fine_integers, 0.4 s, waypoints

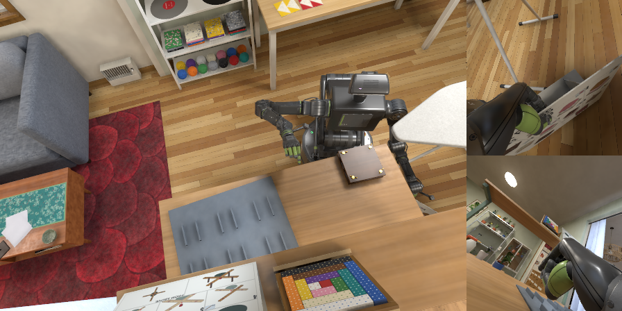R 477 -331 981, 90 25 -35, 34 8 94, 0, tips 21 44 80, 17 48 125, 6 44 74, -10 40 67, -22 38 60. L 412 431 284, 39 -9 -92, 74 -56 37, 0, tips 15 -36 123, 19 -49 124, 4 -49 124, -13 -46 121, -28 -48 109. Base. Camera 989 -414 2226, -39 -17 -91, -11 98 -14
47676,-33083,98099,13014,16886,11904,0,2092,4408,8040,1715,4799,12454,600,4351,7431,-991,3993,6652,-2245,3836,5989,41191,43128,28422,25170,13074,4495,0,1516,-3564,12338,1856,-4890,12444,373,-4852,12368,-1262,-4650,12132,-2754,-4836,10878,0,0,0

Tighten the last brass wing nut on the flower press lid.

47664,-33094,98094,13011,16880,11910,0,2130,4385,7989,1765,4704,12458,616,4395,7427,-993,3993,6643,-2244,3837,5981,39179,42450,31202,26075,10641,4009,0,1617,-5576,11536,1956,-3488,11843,473,-4454,12169,-1262,-4553,12133,-2761,-4843,10945,1,-5,-1
